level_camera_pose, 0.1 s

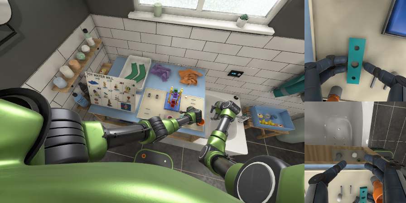R 492 870 348, 0 100 -9, -7 -9 -99, 42, tips 0 -30 145, 12 29 146, -12 29 147. L 293 920 341, 0 100 0, 13 1 99, 34, tips 0 26 129, 12 -26 131, -12 -26 130. Base. Camera 928, 0 88 48, 100 0 0
R623717337500600491493491401042t500500500i500500500m500500500 L573730335500600500513501599034t500500500i500500500m500500500 B500500500

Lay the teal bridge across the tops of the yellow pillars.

R623717337499600491493491401042 L573730335501600500513500599040t500504501i500498500m500498500
